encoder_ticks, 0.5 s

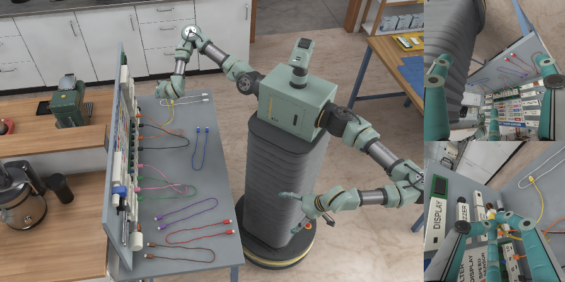R joints 26 110 -50 129 102 -133 9, 186 -674 326, -27 -79 -55, 17 52 -84, 4, tips 0 -2 140, 14 2 146, -14 4 146. L joints 95 71 -96 122 -88 76 52, 383 230 286, -2 -53 -85, 88 39 -27, 142, tips 0 82 147, 71 -41 147, -71 -41 147. Torso joints 482. Base. Camera 1120 437 1491, -51 -43 -74, -61 79 -4
2343,3296,1483,3515,3208,531,2152,4,0,-2,140,14,2,146,-14,4,146,3127,2855,956,3436,1046,2917,2638,142,0,82,147,71,-41,147,-71,-41,147,482,0,0,2048

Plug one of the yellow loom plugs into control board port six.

2359,3206,1425,3555,3052,552,2109,9,0,4,137,-16,-5,127,15,-6,126,3126,2856,956,3436,1046,2916,2637,142,0,82,147,71,-41,147,-71,-41,147,483,0,0,2048
